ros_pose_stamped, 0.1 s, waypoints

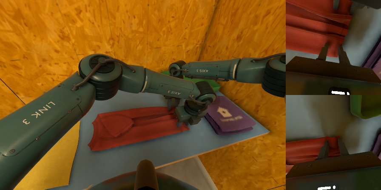R 525 -147 817, -14 -4 -99, 25 -97 0, 30. L 419 -173 818, 14 3 -99, 26 -97 1, 32. Base. Camera 113 2 1248, 76 2 -65, 2 -100 0
right_pose: {position: {x: 0.5253, y: -0.1470, z: 0.8175}, orientation: {x: 0.989, y: 0.127, z: -0.071, w: 0.011}}
right_gripper: {position: 0.0303}
left_pose: {position: {x: 0.4189, y: -0.1727, z: 0.8176}, orientation: {x: -0.989, y: -0.130, z: -0.073, w: 0.006}}
left_gripper: {position: 0.0321}
base: {forward: 0.0000, left: 0.0000, turn_left: 0.000}

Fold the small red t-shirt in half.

right_pose: {position: {x: 0.5243, y: -0.1445, z: 0.8155}, orientation: {x: 0.989, y: 0.128, z: -0.068, w: 0.014}}
right_gripper: {position: 0.0233}
left_pose: {position: {x: 0.4177, y: -0.1690, z: 0.8146}, orientation: {x: -0.989, y: -0.132, z: -0.072, w: 0.009}}
left_gripper: {position: 0.0227}
base: {forward: -0.0006, left: -0.0001, turn_left: 0.001}
